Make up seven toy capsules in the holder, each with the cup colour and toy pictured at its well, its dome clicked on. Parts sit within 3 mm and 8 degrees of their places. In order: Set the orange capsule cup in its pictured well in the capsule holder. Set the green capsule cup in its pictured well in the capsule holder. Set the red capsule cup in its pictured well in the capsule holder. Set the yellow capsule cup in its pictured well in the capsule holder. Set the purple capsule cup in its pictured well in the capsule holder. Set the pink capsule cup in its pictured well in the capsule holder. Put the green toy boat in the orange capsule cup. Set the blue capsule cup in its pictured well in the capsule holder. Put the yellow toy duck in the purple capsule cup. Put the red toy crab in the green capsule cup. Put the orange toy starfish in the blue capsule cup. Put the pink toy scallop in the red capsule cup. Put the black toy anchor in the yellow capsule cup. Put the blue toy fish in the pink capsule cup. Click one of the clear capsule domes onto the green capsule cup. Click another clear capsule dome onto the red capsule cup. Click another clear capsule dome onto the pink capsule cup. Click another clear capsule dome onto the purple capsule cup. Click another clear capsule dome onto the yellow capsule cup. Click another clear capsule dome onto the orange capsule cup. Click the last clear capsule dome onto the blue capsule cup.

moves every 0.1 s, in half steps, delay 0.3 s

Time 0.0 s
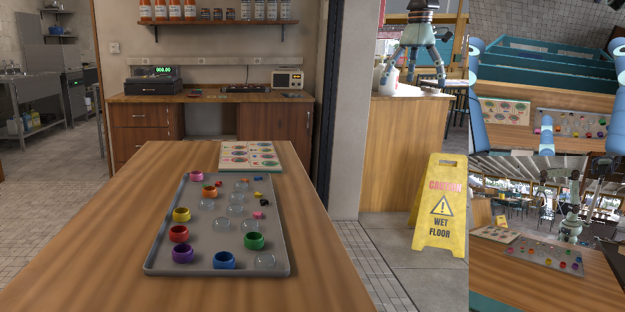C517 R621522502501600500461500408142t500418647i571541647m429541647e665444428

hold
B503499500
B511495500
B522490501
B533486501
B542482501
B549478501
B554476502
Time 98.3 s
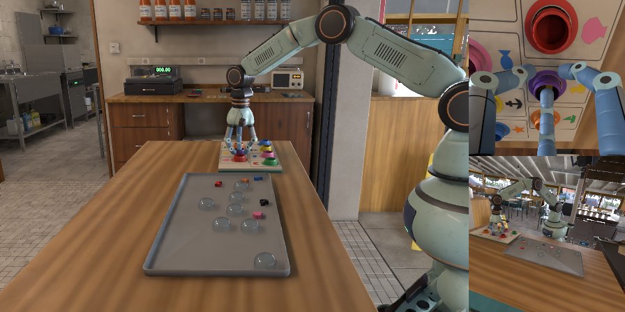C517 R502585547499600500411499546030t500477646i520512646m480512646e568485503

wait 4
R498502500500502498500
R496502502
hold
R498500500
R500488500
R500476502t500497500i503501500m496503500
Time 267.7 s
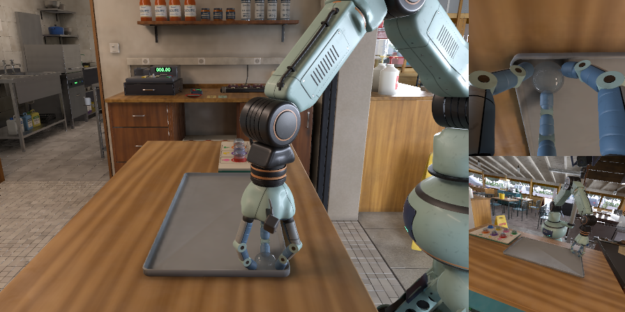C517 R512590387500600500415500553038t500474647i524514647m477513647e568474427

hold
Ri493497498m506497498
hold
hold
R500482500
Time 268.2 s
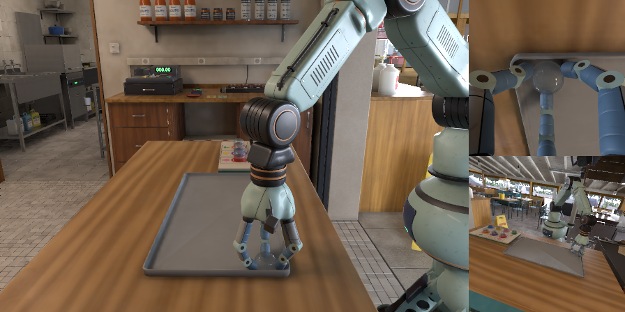C517 R512590387500600500415500553036t500474646i524513646m478513646e568474427

R502462504
R502436518
R505422538
R507436574
R508466604
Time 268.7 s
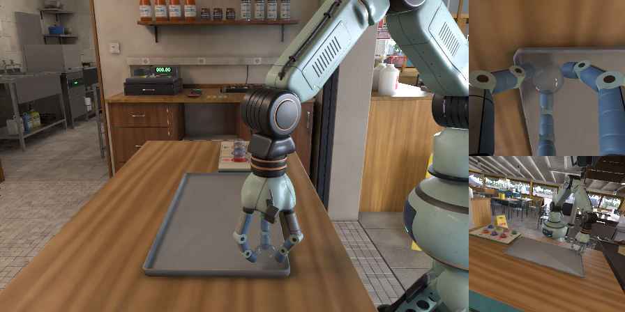C517 R512584388500600500415500553036t500474646i523514646m477513646e570471428

R508486618
R508496626
R510500624
R510500624
R510500624
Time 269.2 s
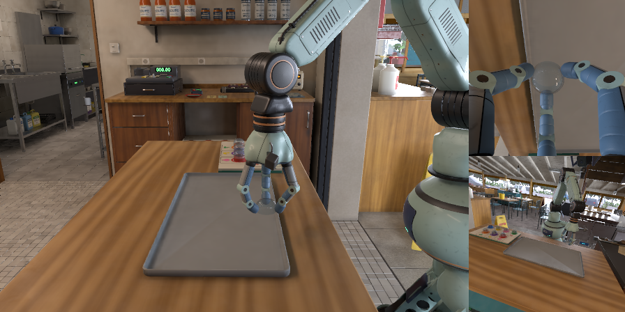C517 R514573416500600499415500553036t500474646i523514646m477513646e578458444

R508500624
R508500624
R510500624i494495498
R510500624
R508500624504500500500
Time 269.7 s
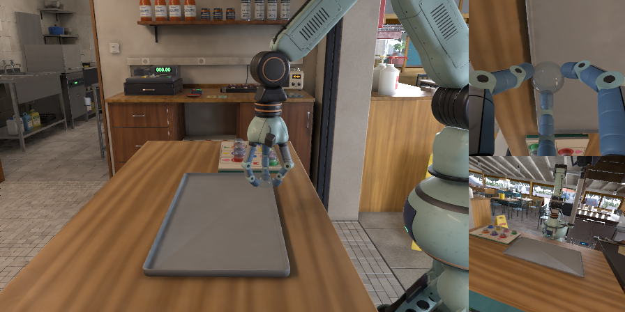C517 R516573450500600499415501553036t500474646i523514646m477513646e583454459

R508500626
R508498624
R510500624
R510500624
R508500624
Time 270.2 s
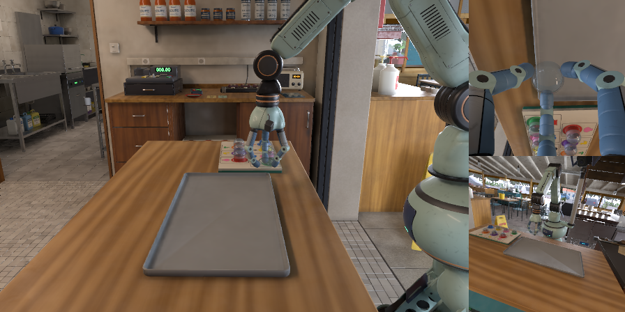C517 R519572484500600500415500553036t500474646i524513647m477513646e585453471

R508500624
R508500624i493496497
R508500624
R508498626
R510500624
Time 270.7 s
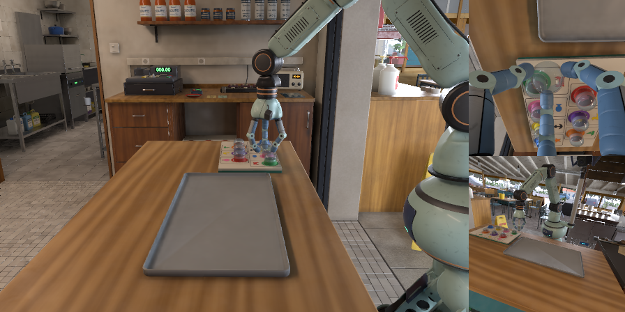C517 R521572517500600499415501553036t500474646i524513647m477513646e584458485

R510500624
R508500624
R508500626
R510502624
R510508618
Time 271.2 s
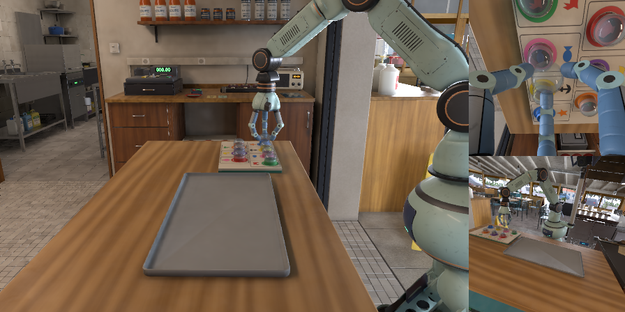C517 R524572551500600499415501553036t500474646i523513646m477513646e582468501

R508516610
R505524574
R503526538
R500520514
R498510502
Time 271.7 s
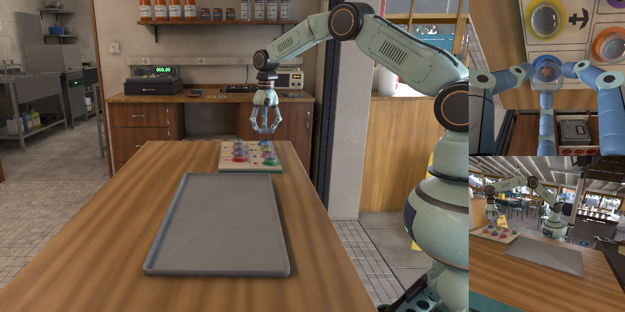C517 R526575580501600499415501553036t500474646i523513646m477513646e580485518

hold
hold
R500500500
hold
R500504500
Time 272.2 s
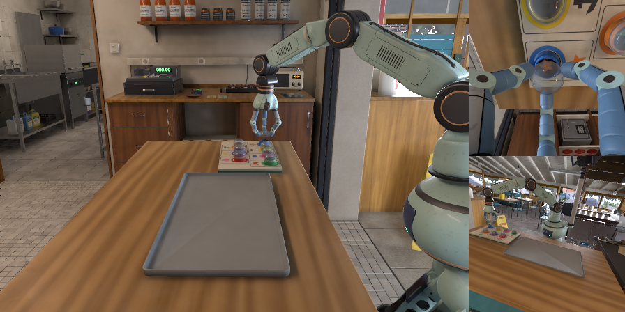C517 R526578582500600500415500553037t500474646i523514646m477513646e580487519

R500516502
R500528502
R500524502
R500512500
R500506500
R500506500
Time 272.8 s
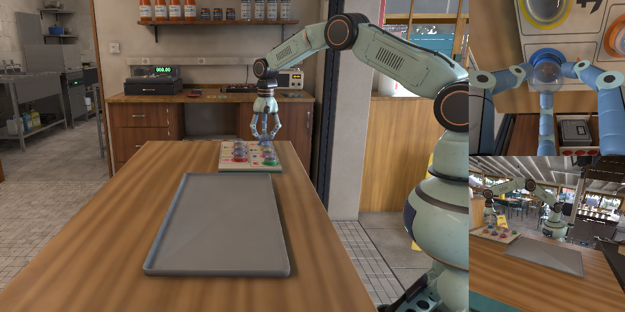C517 R526582582500600500415500553037t500474646i523514646m477513646e579489520

hold
hold
hold
R500500500
R500494500
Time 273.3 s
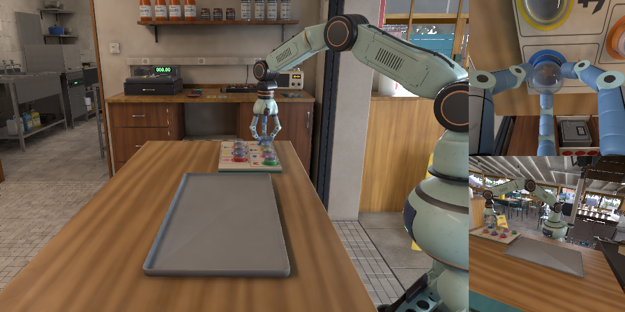C517 R526583582500600500415500553036t500474646i523514646m477513647e579489520

R500484500
R500478500
R500484500
R500494500
R500498500
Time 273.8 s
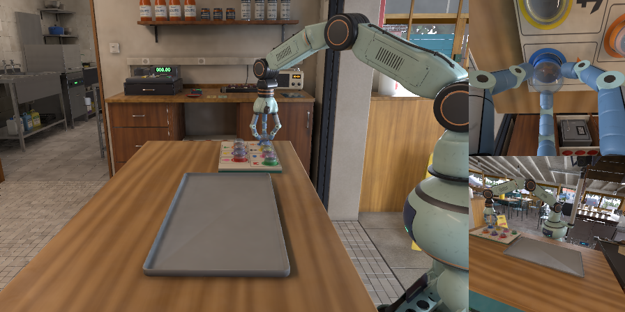C517 R526580582500600500415500553037t500474646i523514646m477513647e580488520

hold
R500502500
R500512500
R500520500
R500518500
R500510500
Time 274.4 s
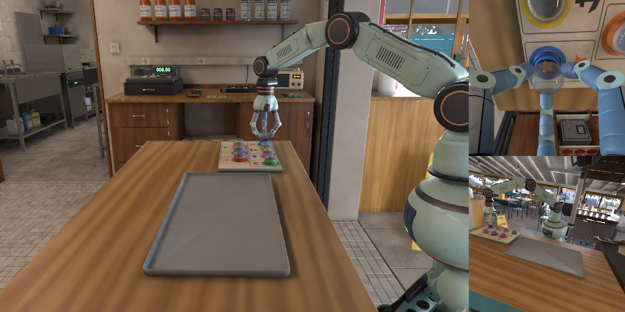C517 R526580582500600500415500553037t500474646i523514646m477513647e580488520

R500506500
R500506500
hold
Rt500504499i493497498m507496497
hold
